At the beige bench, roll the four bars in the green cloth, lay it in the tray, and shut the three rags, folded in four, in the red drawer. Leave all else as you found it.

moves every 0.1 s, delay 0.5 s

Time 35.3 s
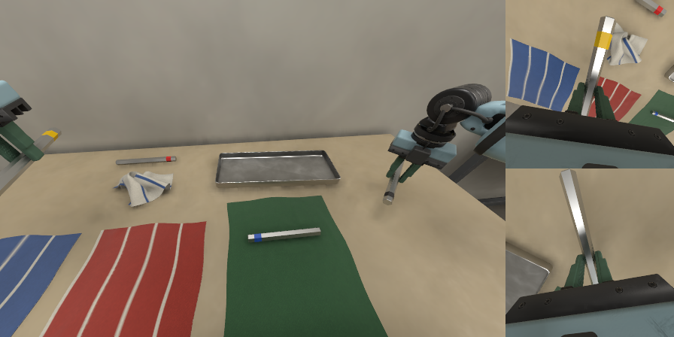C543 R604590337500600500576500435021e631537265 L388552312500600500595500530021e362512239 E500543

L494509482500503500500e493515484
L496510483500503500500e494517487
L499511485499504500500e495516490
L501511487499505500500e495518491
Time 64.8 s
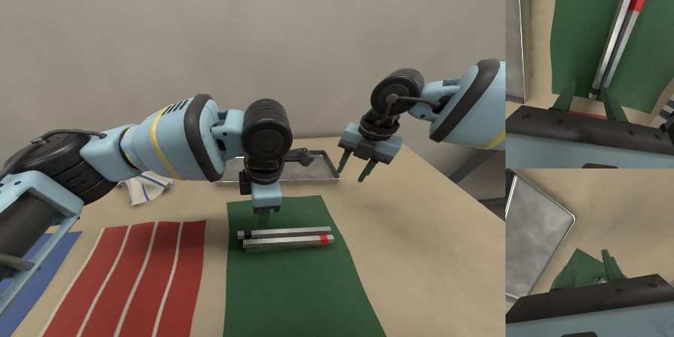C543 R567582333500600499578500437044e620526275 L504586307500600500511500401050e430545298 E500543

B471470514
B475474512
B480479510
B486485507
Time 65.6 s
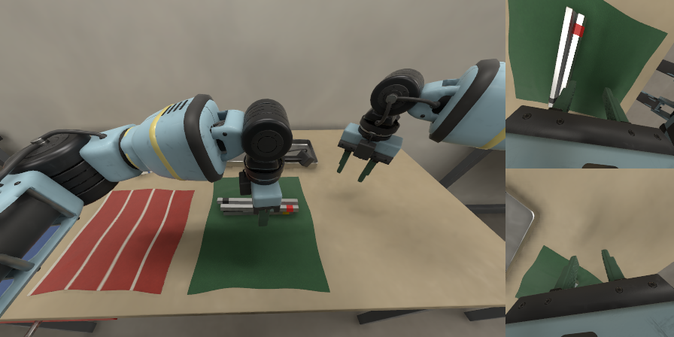C543 R566582333500600500578500437044e619526276 L504586307500600500511500401050e429545299 E500543

hold
hold
hold
hold
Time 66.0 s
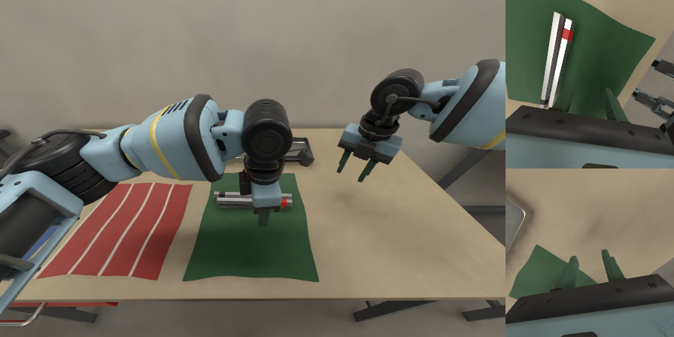C543 R566582333500600500578500437044e618526277 L504586307500600500511500401050e428545300 E500543

R498501501500497500500 L499500502500500500494
R496501502500494500500 L498501505
R493502504500491500500 L496502508
R491502505500488500500 L494502510500501500500
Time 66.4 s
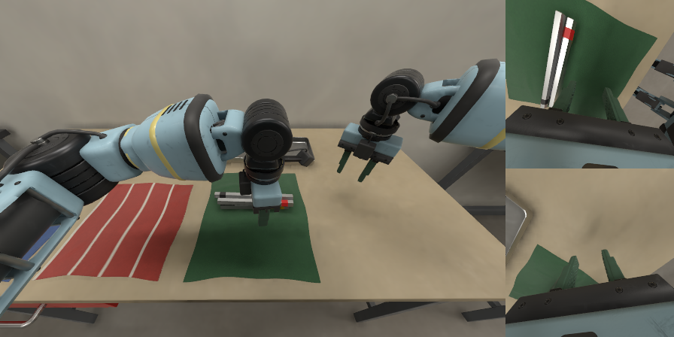C543 R566582333500600500578500437044e618526277 L504586307500600500511500401050e428545300 E500543

R490503505500485500500 L494502512
R489503506500483500500 L494502513500501500500
R488504506500483500500 L493502513
R488503506501483500500 L493502513500501500500
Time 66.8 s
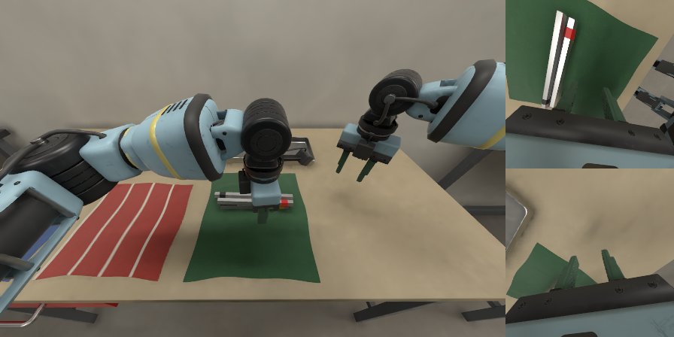C543 R565583334500600499582500442044e617526278 L503587308500600500511500401044e427545300 E500543

R488503506501483500500 L494502513
R489503506500484500500 L494502513
R489504506500484500500 L493502513500501500500
R488504506500483500500 L493502513
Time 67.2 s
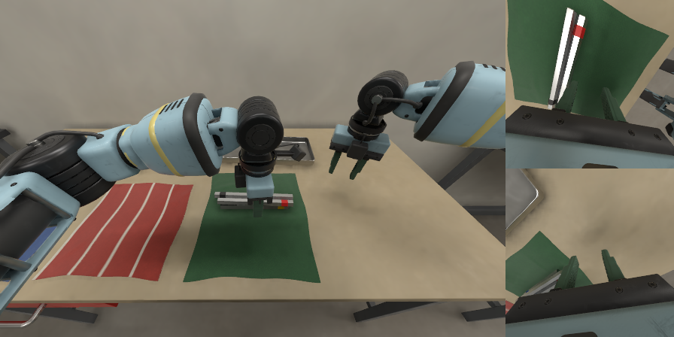C543 R561584336500600499593500463044e613527281 L500587313500600500509500400044e425546300 E500543

R488503506500483500500 L493502513
R488503506500483500500e489500507 L493502513501501500500
R488503506501483500500e489500507 L494502513
R488503506501483500500e489501507 L494502513500501500500
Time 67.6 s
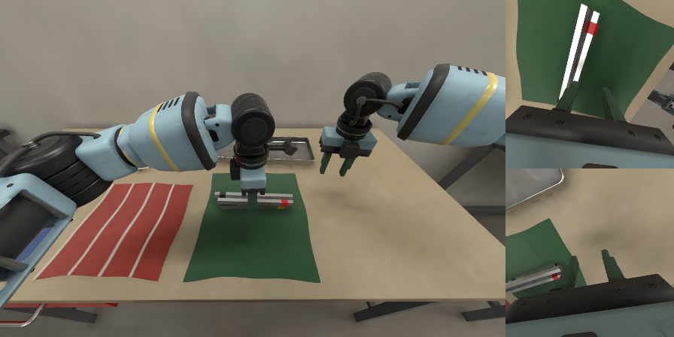C543 R555586339500600499599500488044e609529285 L497588319500600500508500400044e424546299 E500543

R489504506500483500500e490502506 L493503513
R489503507500483500500 L493502514
R488503506500484500500 L494502513500501500500
R488503506500484500500 L494502513
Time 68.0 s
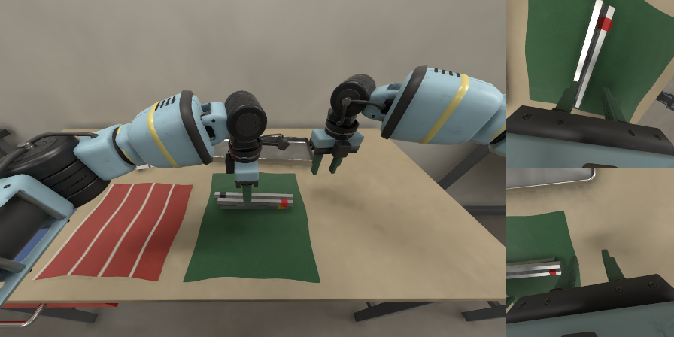C543 R550587342500600499599500515044e604529288 L494589325500600500507500400044e422546299 E500543

R489503506500483500500 L494502513500501500500
R488504506500483500500 L493502513
R488503506501483500500 L493502513
R488503506501483501500 L493503513501501500500
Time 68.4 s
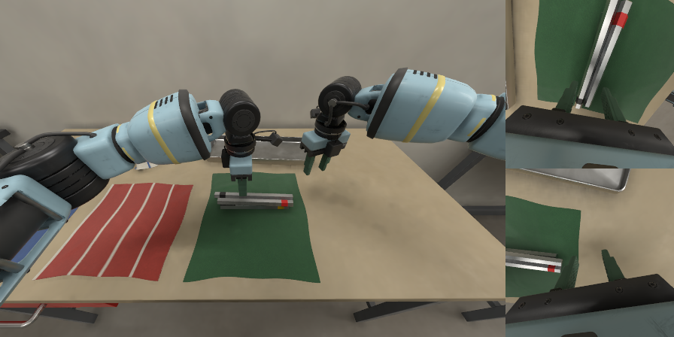C543 R545589344500600500592500540044e599530291 L491591331500600500506500400044e422547299 E500543

R489503506500483501500 L494502513
R489504506500483500500 L494502513500501500500
R489503506500484500500 L494502513
R488503506500484500500 L493502513500501500500
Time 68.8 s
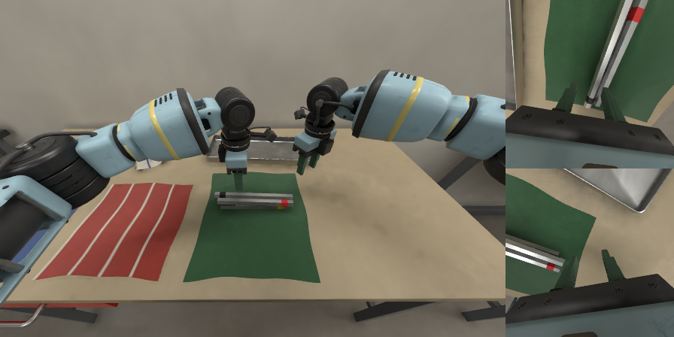C543 R540590347501600499578500562044e594532294 L488591337500600500504500400044e422547299 E500543

R488503506501483500500 L493502513e502496501
R488504506501483500500 L493502513
R488504506500483500500 L494502513500501500500
R488503506500483500500 L494502514
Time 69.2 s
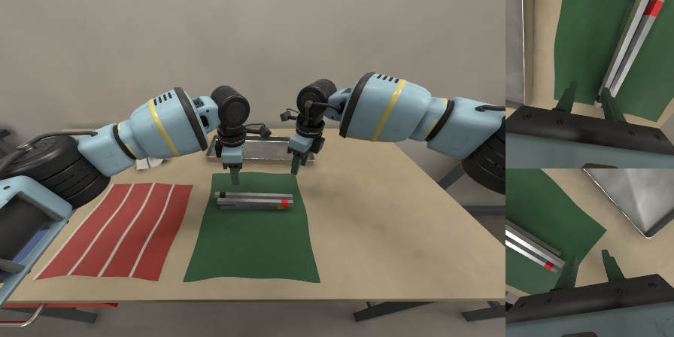C543 R535592350500600500559500581044e588533296 L485593342500600500503500400044e422547299 E500543

R489503506500483500500 L493502514
R489503506501484500500 L493502513501501500500
R490503505501486500500 L495502511
R492502504500488500500 L496502509
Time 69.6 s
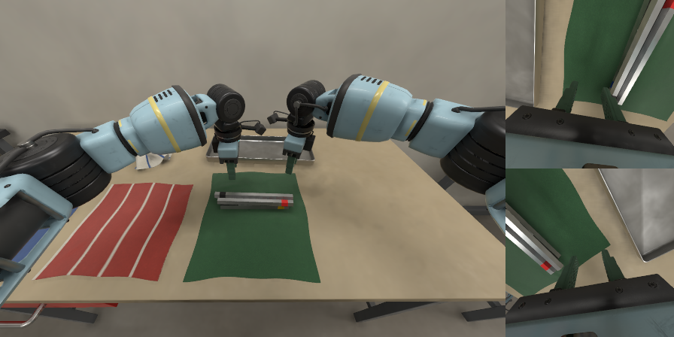C543 R530593352500600500536500593044e582535298 L482593348500600500502500400044e424546299 E500543

R494502503500492500500 L497501506
R496501502500495500500 L498500504
L499500502
hold
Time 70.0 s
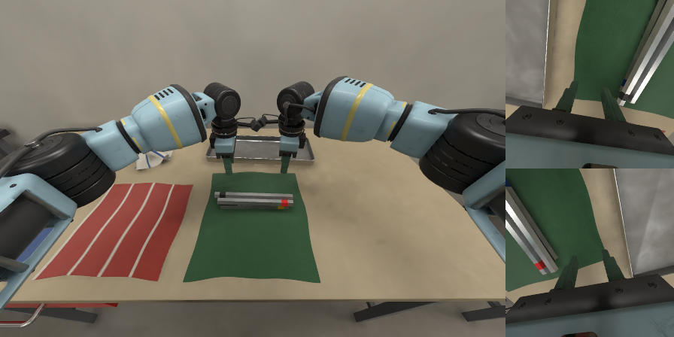C543 R525594355500600500512500599044e577536299 L479594354500600500500500400044e425546300 E500543

hold
R500503500500500500492 L500502500500500500492
R500505500 L500505499
R500509499 L499509499
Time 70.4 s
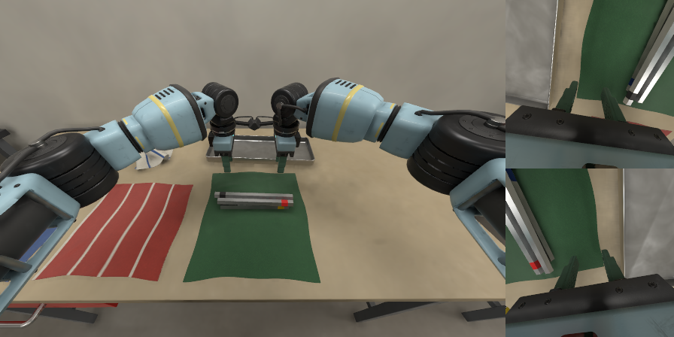C543 R522595356500600500500500600044e574537300 L478595356500600500500500400044e426546300 E500543

R500511498 L499512498
R500514498 L500514497
R500515498e501505500 L501515497500501500500
R500516498e502504499 L500515498
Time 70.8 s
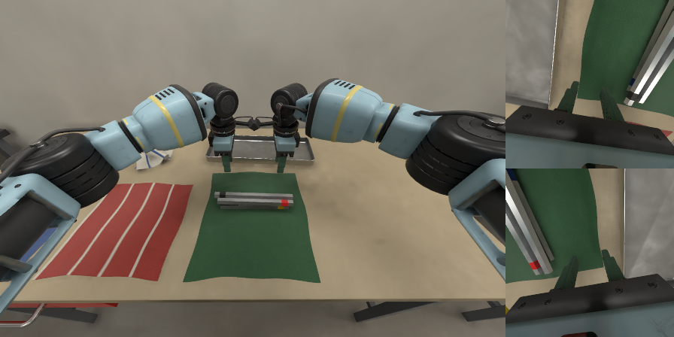C543 R522596356500600500500500600044e574538300 L478596356500600500500500400036e426547300 E500543

R500515499 L500516498
R500513500 L500514499
R500511500 L500512500
R500508499 L500508500
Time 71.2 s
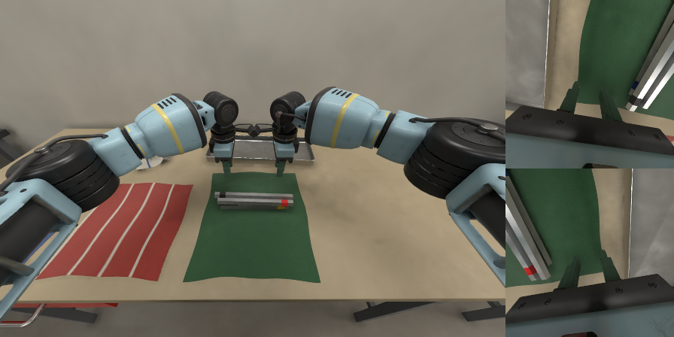C543 R522602355500600500500500600036e575540300 L478602355500600500500500400036e425550299 E500543

R500505500 L500505500
hold
R500501500
hold
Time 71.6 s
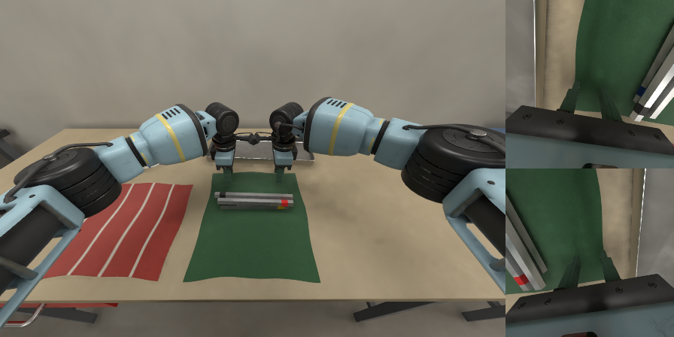C543 R522608355500600500500500600036e575543300 L478608355500600500499500400036e425553299 E500543

hold
R500501500 L500502500
R500502500
hold
L500503500
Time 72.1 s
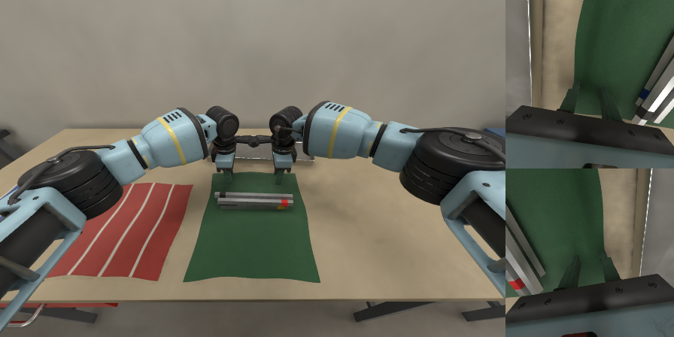C543 R522609355500600500500500600036e575543300 L478609355500600500499500400036e425554299 E500543

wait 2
R500502499500500500495 L500503499499500500495
R500502498500500500490 L500503498500500500490
R500502497 L500503497
R500502497500500500495 L500503497500500500495
R500502497 L500503497
R500502498500500500495 L499503497499500500495
R500502497 L499503497
R500502497500500500494 L499503497500500500495
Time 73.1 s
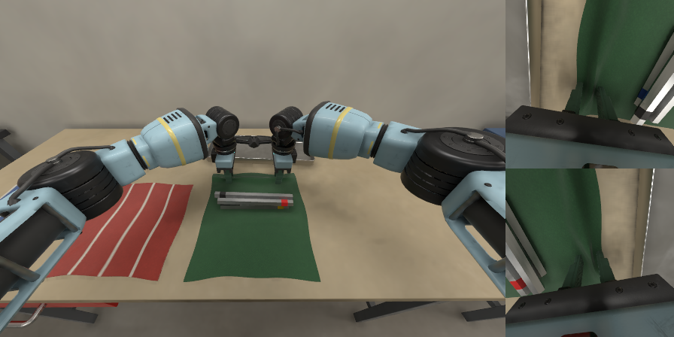C543 R522609354500600500500500600026e575543300 L478609354500600500499500400026e424554299 E500543

R501502497 L499503497
R501502498499500500495 L499503497500500500494
R500502497499500500495 L500503496499500501495
R500502496500500500500 L500503496e498498499
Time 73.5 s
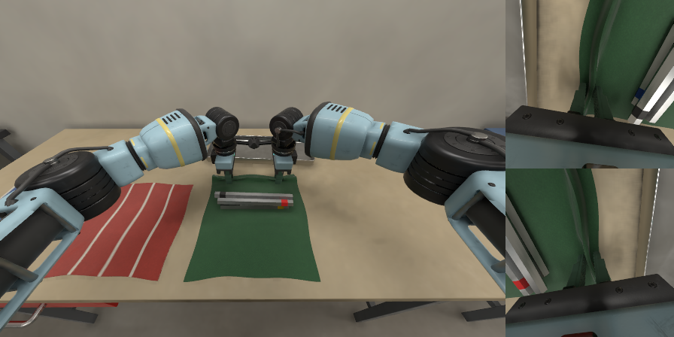C543 R522609353500600501500499600016e577543300 L478609353500600500499500400016e423554299 E500543

hold
hold
hold
hold
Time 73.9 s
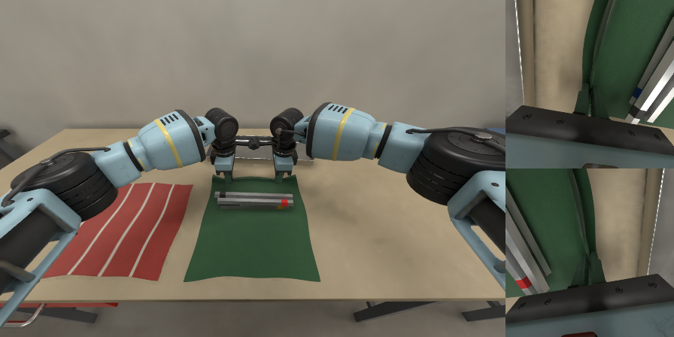C543 R522609352500600500501500600007e577543299 L478609352500600500499500400007e422554299 E500543

hold
hold
hold
hold
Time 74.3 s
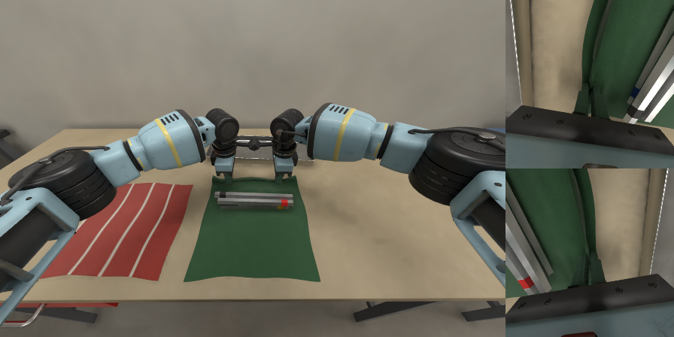C543 R522609351500600501500499600007e578543299 L478609351500600500499500400007e422554299 E500543

L499502499500500500500
R500498498500500500500 L499499498
R500494496501500500500 L500494497501499500500
R500487495503500500500 L500486495503499500500
R501482493504500500500 L499481492505500500500
R500481490507500500500 L500482490507500499500
R500483489509500500500 L500484489509500499500
R500485488509500499500 L500485488510500500500
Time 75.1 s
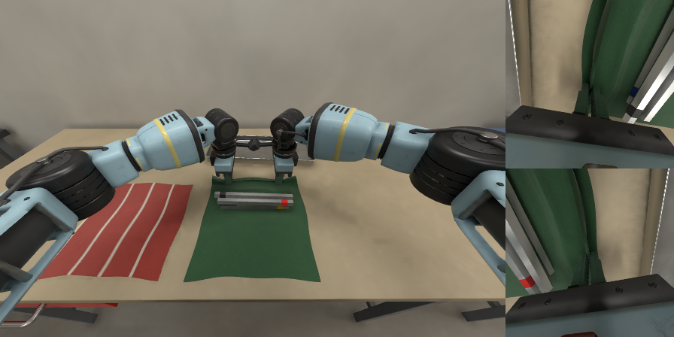C543 R522608350500600501501499600006e579542299 L478608350500600501499501400007e421553298 E500543

R500486488509500500500 L500487488509500500500
R500489488510500500500 L500490488509500500500
R500493488509500500500 L500492488509500500500
R500493488509500500500 L500494487509500500500e488495496
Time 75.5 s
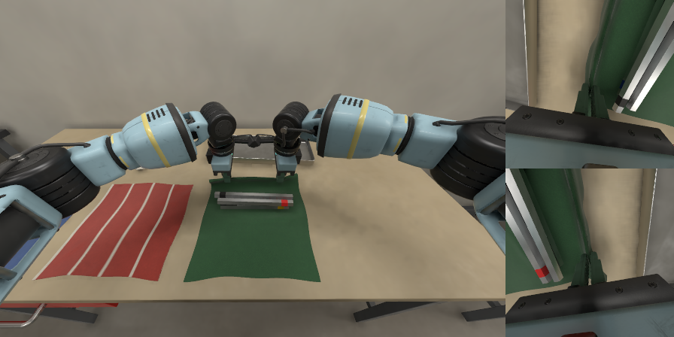C543 R522600346500599512500488599006e586537297 L478600346501599512500512401007e414550297 E500543

R500494488509500500500 L499494488509500500500e489494496
R501495488509500500500 L500495488509500500500
R500496488510500500500 L500497488509500500500
R500499488510500500500 L500500488509500500500
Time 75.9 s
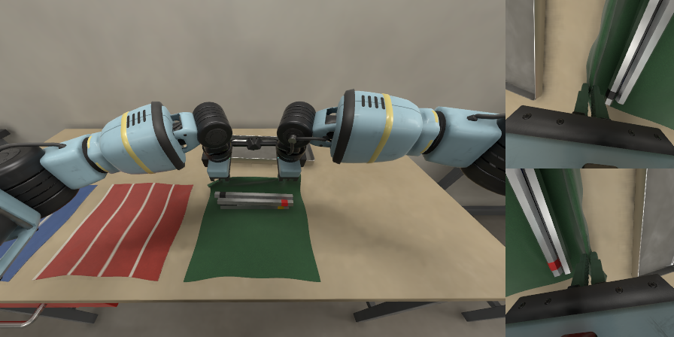C543 R522595341500597526500474597006e591532295 L478595341501596526500526404007e408549295 E500543

R500501489509500500500 L499501489510500500500
R500502490509500499500e502497499 L500502490510500500500
R501502490510500499500e500498500 L500502490509500500500
R500503490510500500500e501500500 L500503490509500500500
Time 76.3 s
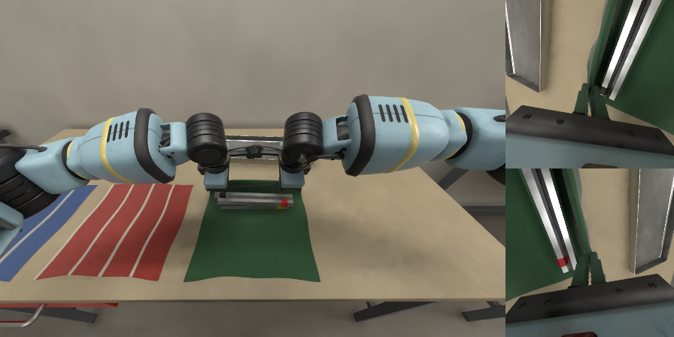C543 R522593336500592540500460592006e595530293 L478593336501592540500540408007e403547294 E500543

R500504490509500500500 L500504491510500500500
R500505491509500500500 L499505491510500500500
R500505492509500500500 L499504492509500500500
R500505493509500500500 L500506493508500501500
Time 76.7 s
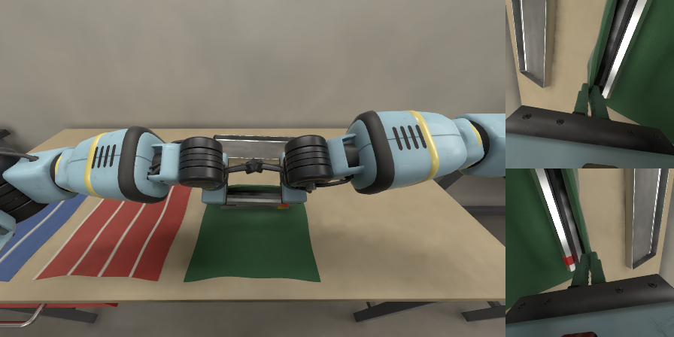C543 R522593331500584554500446584006e596529292 L478593331501585553500553415007e401549293 E500543

R501505495507501500500 L500505494507500501500
R501503496505501500500 L500503496505500500500
R500502497 Le500499500
R500501499501500500500 L500501499501500500500
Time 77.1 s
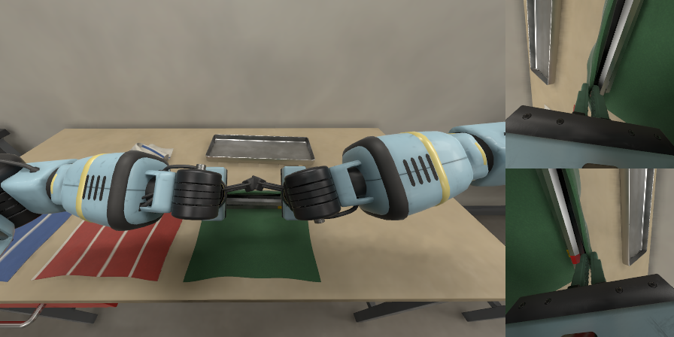C543 R522595327500576565500435576006e596531293 L478595327501576566500566424007e400551292 E500543

hold
hold
hold
hold
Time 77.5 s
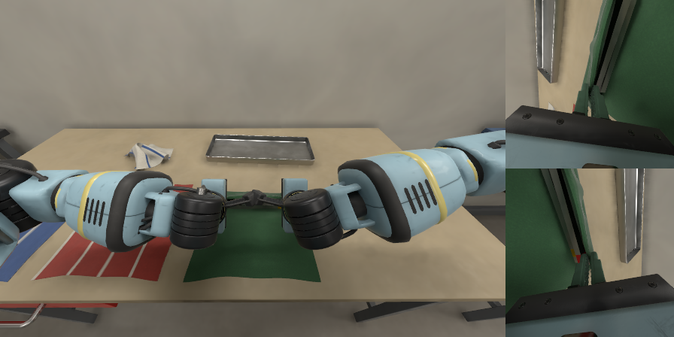C543 R522596325500570571500429570006e594533294 L478596325500570571500571430007e401553292 E500543

hold
R500500500500500500518 L500500500500500500517
hold
hold
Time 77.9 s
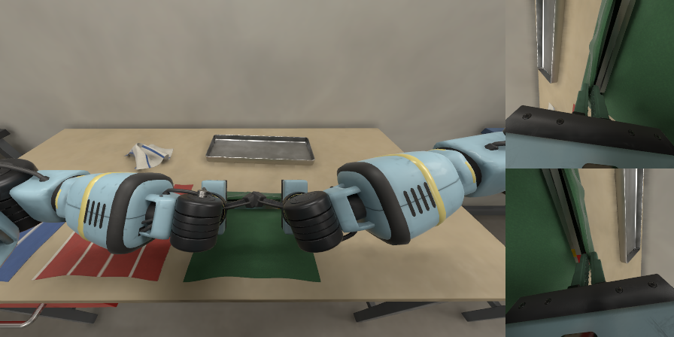C543 R522596325500570571501429570006e594533294 L478596325500570572500572430007e401553292 E500543

hold
hold
hold
hold
hold
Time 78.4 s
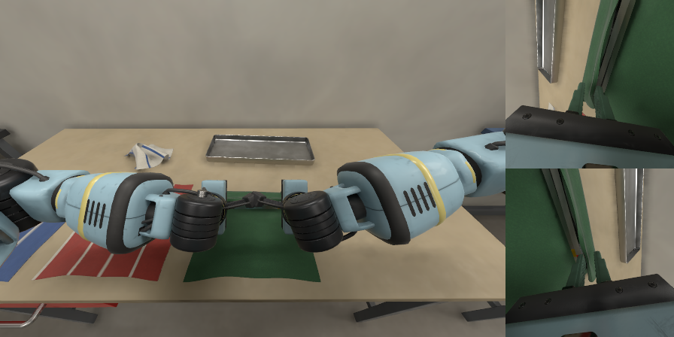C543 R522596325500570571501429570024e594533294 L478596325500570572500572430024e401553292 E500543

hold
hold
R500500498 L500500497
R500501495 L500501494
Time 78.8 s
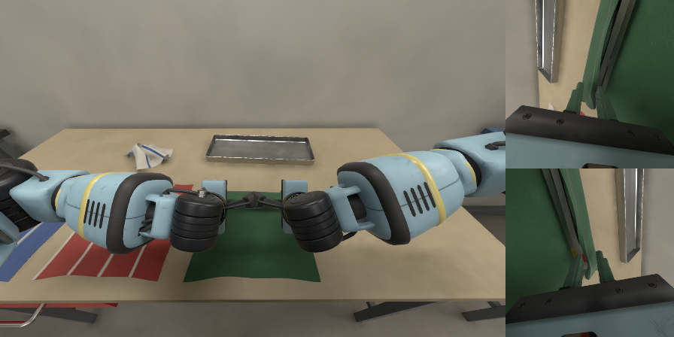C543 R522596325500570571501429570024e594533294 L478596325500570572500572430024e401553292 E500543

R500502491501500500500 L500502491
R501502488 L500502489
R500503486 L500502486
R500503485 L500502485
R500500485499500499500 L499500485499500500500
R500496485498500499500 L500497486498499500500
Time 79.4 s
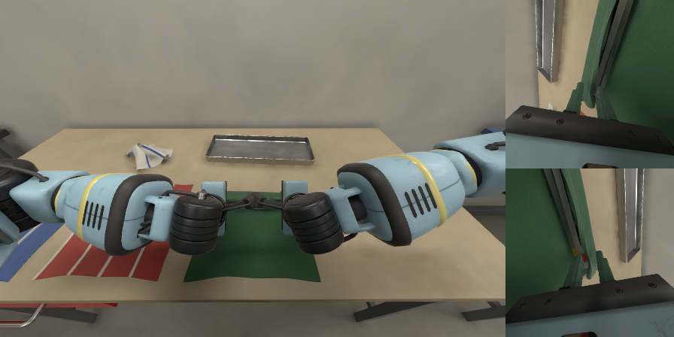C543 R522597323500570571501429570024e594534294 L478597323501570572500572430024e401553292 E500543

R500494487497500500500 L500495488497499500500
R500495490497500500500 L500494490497500500500
R500496493498500500500e500493500 L500495493
R500498496 L500498496499500500500e501495501
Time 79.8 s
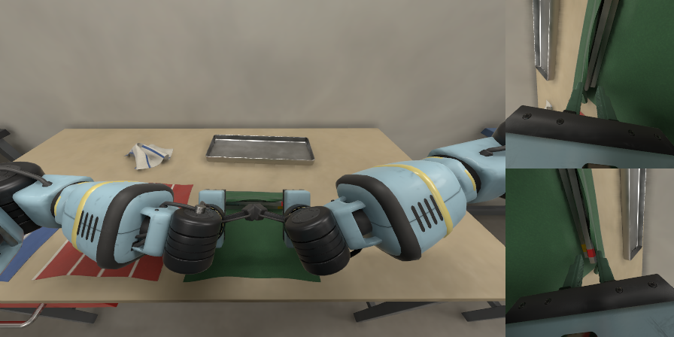C543 R522598317500570572500428570024e593535294 L478597317501570571500571430024e402555292 E500543

R500499498499500500500
hold
hold
hold
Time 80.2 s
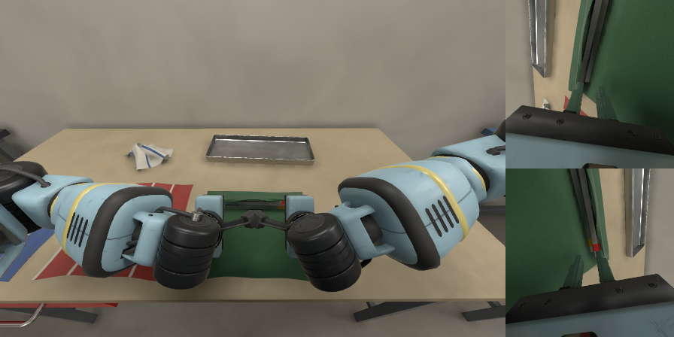C543 R522595312500572569500431572024e592533294 L478595312500573569500569427024e403554293 E500543

R500498503498500500484 L500498502498500500484
R499497506496500500500 L501497505495500500500
R498497509493500500500 L502497509492500501500
R498496511490500500500 L502495512490500501500
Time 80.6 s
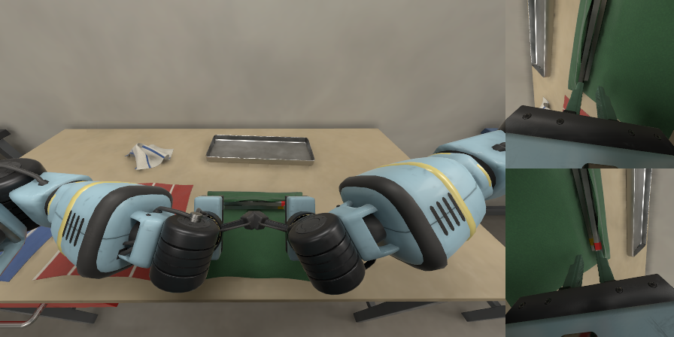C543 R522595311500573568500432573024e592532294 L478595311500573568500568427024e403553293 E500543

R498494513488500500500 L503494513489500500500
R498493514487500500500 L503493514488500500500
R497493515487500500500 L503493515487501500500
R497493516487500500500 L503493515486500500500
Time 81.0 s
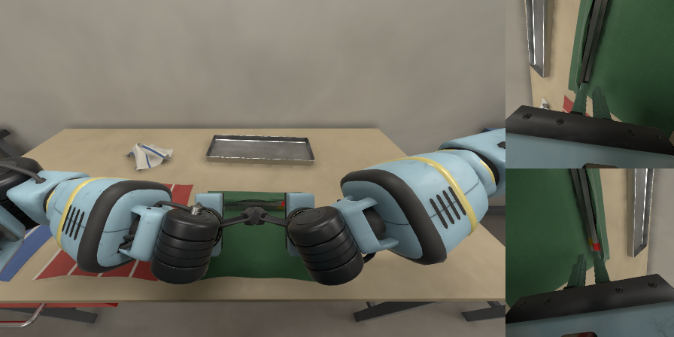C543 R522594313500576565500435576007e594531294 L478594313500577564500564423006e403552293 E500543

R498496517487500500500 L502496517486500500500
R498500519487499501500 L501499519487500500500
R499503520487499501500 L501502520488500500500
R500503521487500500500 L501503521488500500500
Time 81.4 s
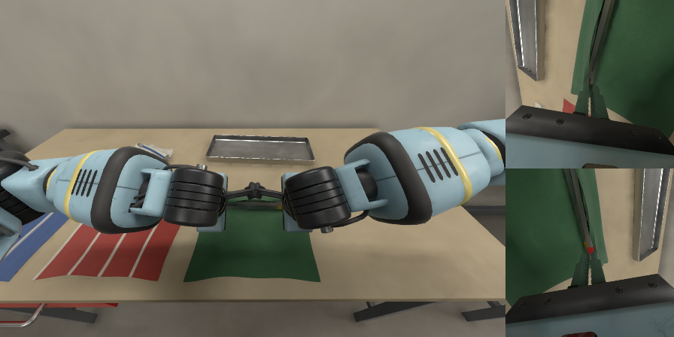C543 R521592319501587550500450587007e596528292 L479592319500587550500550413006e403549293 E500543

R500504521487500500500 L500504522487500500500
R500505520487500500500 L500505520487500500500
R500511514490500500500 L500511514490500500500
R500517507493500500500 L500516507493500500500
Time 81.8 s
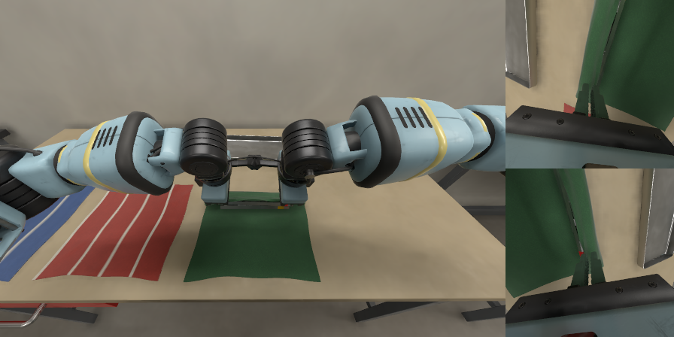C543 R520591327500595531500469595007e594530293 L480590327500595530500530405006e406548295 E500543

R500515502496500500500 L500515502496500500500
R500510500498500500500 L500511501498500500500e501502500
R500505500
L500501500
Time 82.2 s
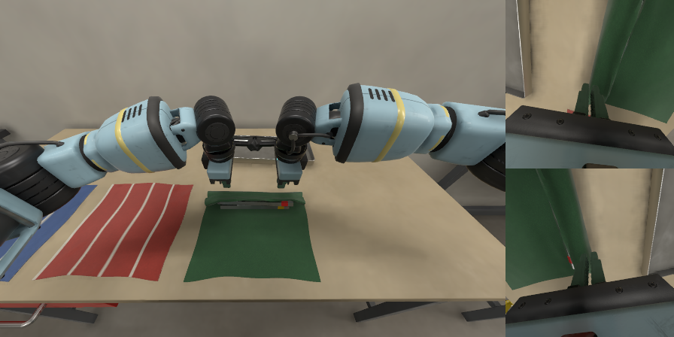C543 R520593335500599511500489599007e588533296 L480593335500599511499511401006e412549297 E500543

hold
hold
hold
R501500499 L500500498
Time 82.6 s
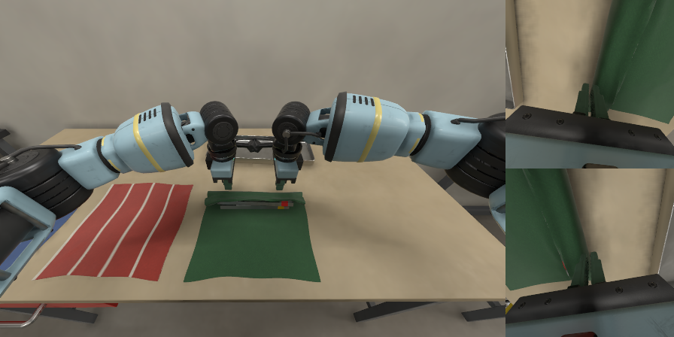C543 R520599336500600505500495600007e587536297 L480599337500600505499505400006e413551297 E500543

R501500496 L500500496
R500500492 L500500492
R500500490499500500500 L499501489
R500500488 L499501488
R500500487 L500500487
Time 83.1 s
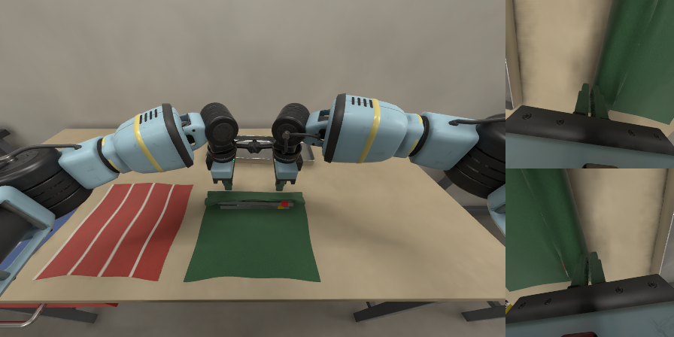C543 R520599336500600506500494600007e587536297 L480599336500600505499505400006e413551297 E500543

R500500486e504494498 L500500486
R500500486e504495498 L500501486
R500500486 L500501486
R501501486500501499500 L500501486
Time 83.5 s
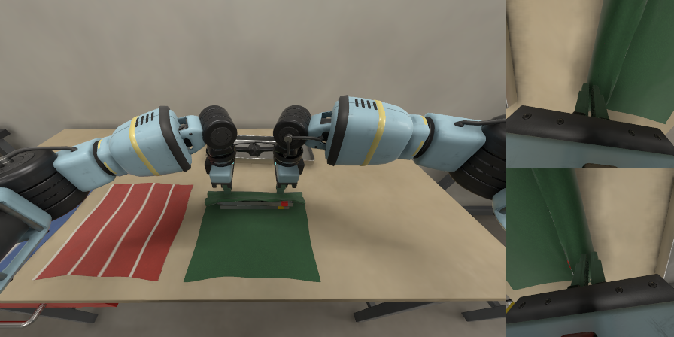C543 R520599332500600505500495600007e589536296 L480599332500600505499505400006e411551296 E500543

R501501487 L499500486
R500500487 L499500486
R500500486499500500497 L500500487
R500500487 L500500487
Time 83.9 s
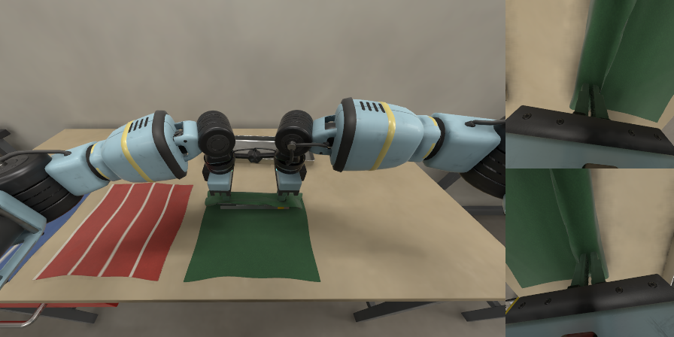C543 R520599326500600505500495600007e591535295 L480599326500600505499505400006e409552295 E500543

R500501489500500500505 L500500488
R500501490 L500501491
R500500493 L500501494
R500500496 L500500496
